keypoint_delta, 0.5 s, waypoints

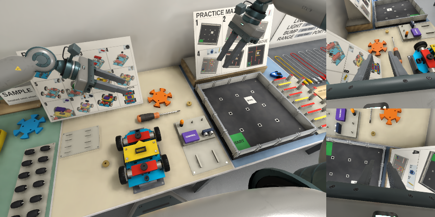R 260 407 558, -29 95 -8, -27 0 96, 40. L -161 435 437, 76 62 22, 28 0 -96, 49. Base. Camera 586, 0 80 60, 100 0 0

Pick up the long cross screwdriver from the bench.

R500500500500499500500499500 L500500500 B448513499
